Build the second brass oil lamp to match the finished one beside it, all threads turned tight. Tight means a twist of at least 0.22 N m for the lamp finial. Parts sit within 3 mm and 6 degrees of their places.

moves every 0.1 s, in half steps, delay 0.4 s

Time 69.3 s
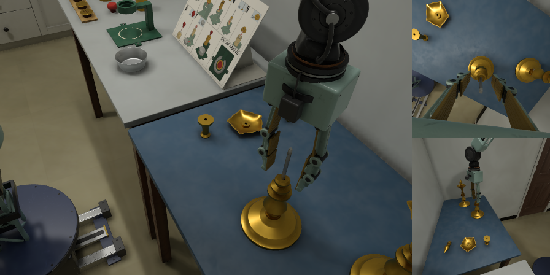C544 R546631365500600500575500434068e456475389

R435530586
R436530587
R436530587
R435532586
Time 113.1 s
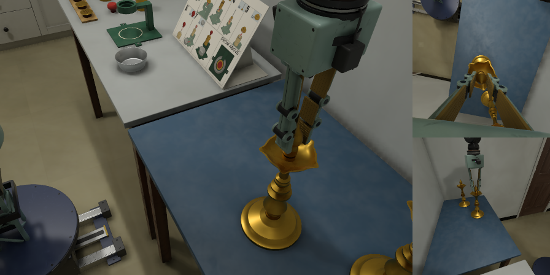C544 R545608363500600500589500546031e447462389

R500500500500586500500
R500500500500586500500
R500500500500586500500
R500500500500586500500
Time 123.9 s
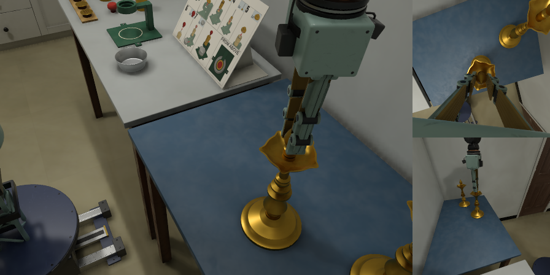C544 R545608363500600500498500400034e447462389

R500500500500466500500
R500500500500430500500
R500500500500414500500
R500500500500414500500
R500500500500414500500
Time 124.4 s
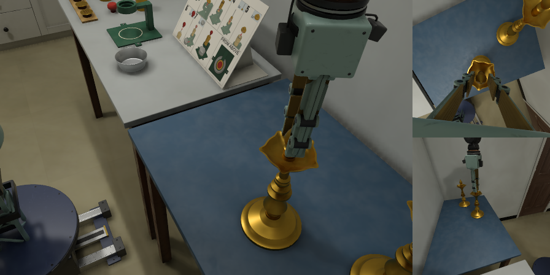C544 R545608363500600500495500400043e447462389

R500500500500414500500
R500500500500414500500
R500500500500414500500
R500500500500414500500
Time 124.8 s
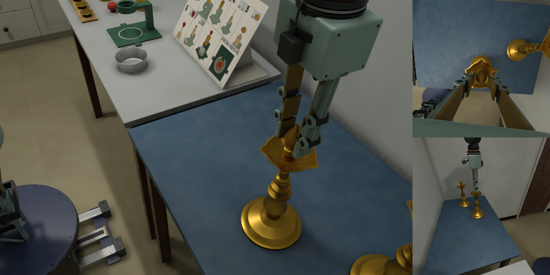C544 R545608363500600500548500412043e447462389

R500500500500414500500
R500500500500414500500
R500500500500414500500
R500500500500414500500
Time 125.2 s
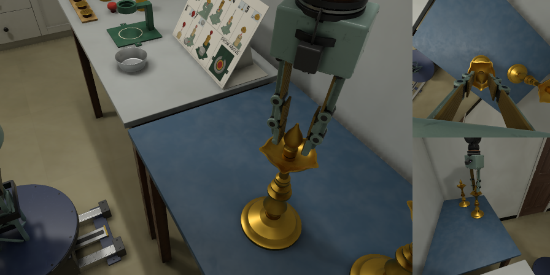C544 R545608363500600500590500457043e447462389

R500500500500414500500
R500500500500414500500
R500500500498414501500
R500500500498416501500
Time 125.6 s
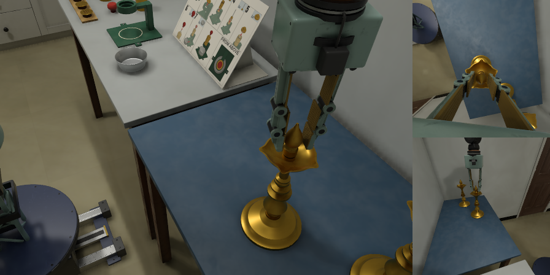C544 R545608363500600500598500518043e447462389

R501500502500416500500
R500500500500414500500
R500500500500414500500
R500500500500414500500
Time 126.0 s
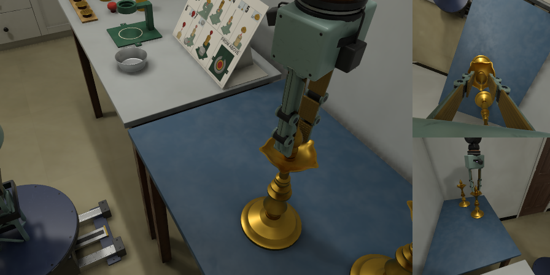C544 R545608363500600500569500572043e447462389

R500500500500414500500
R500500500500414500500
R500500500500416500500
R500500500500416500500
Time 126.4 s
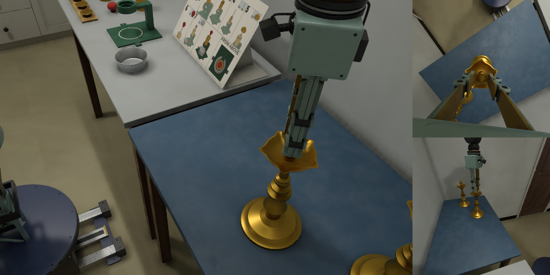C544 R545608363500600500514500599043e447462389

R500500500500414500500
R500500500500414500500
R500500500500414500500
R500500500500414500500
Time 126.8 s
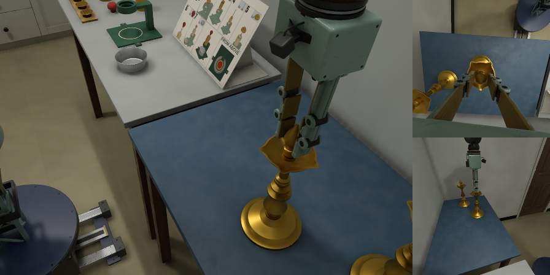C544 R545608363500600500453500588043e447462389

R500500500500414500500
R500500500500416500500
R500500500500414500500
R500500500500414500500
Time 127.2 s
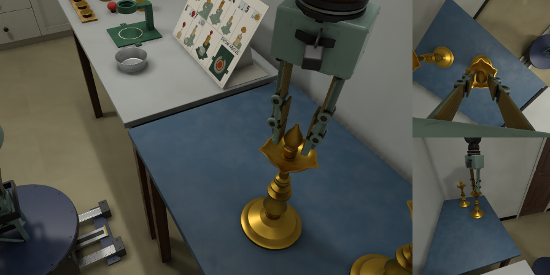C544 R545608363500600500411500545043e447462389

R500500500500414500500
R500500500500414500500
R500500500500414500500
R500500500500416500500
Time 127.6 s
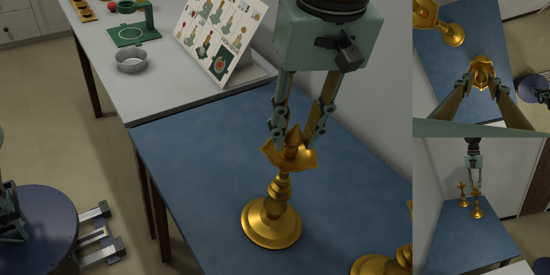C544 R545608363500600500401500484043e447462389

R500500500500434500500
R500500500500466500500
hold
hold
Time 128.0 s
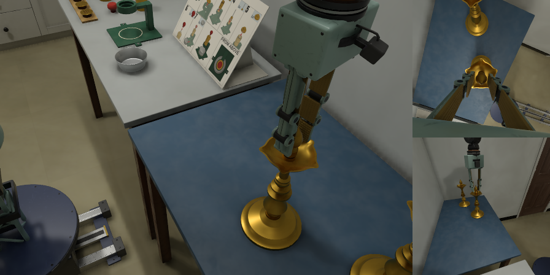C544 R545608363500600500430500429043e447462389

R500500500500502500460
R500500500500502500460
R500500500500500500460
hold
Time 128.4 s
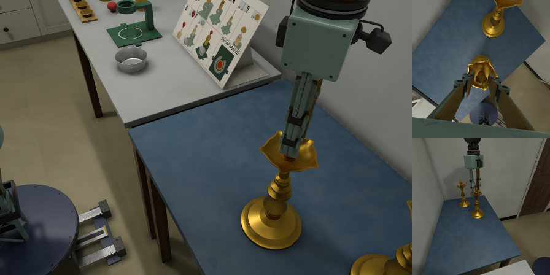C544 R545608363500600500455500411043e447462389

R500500500500500500467
hold
hold
hold
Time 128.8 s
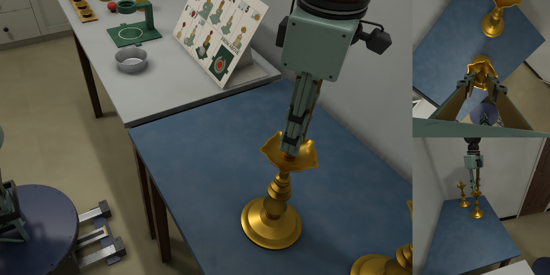C544 R545608363500600500454500411032e447463389

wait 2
R500500500500534500500
R500500500500570500500
R500500500500586500500
R500500500500586500500
R500500500500586500500
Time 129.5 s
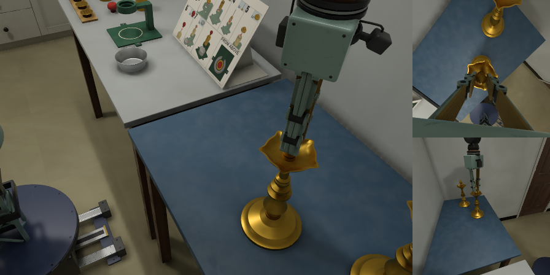C544 R545608363500600500453500412031e447463389

R500500500500586500500
R500500500500584500500
R500500500500584500500
R500500500500586500500
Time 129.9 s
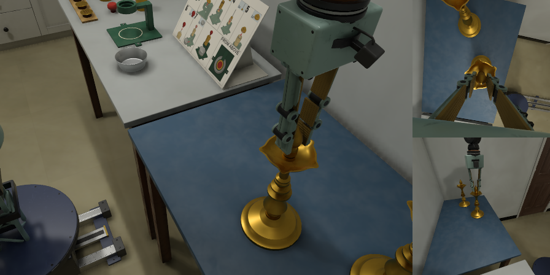C544 R545608363500600500410500456031e447462389

R500500500500586500500
R500500500500586500500
R500500500500586500500
R500500500500586500500
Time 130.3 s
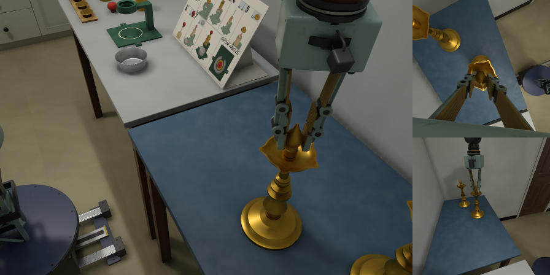C544 R545608363500600500401500516031e447462389

R500500500500586500500
R500500500500586500500
R500500500500586500500
R500500500500586500500
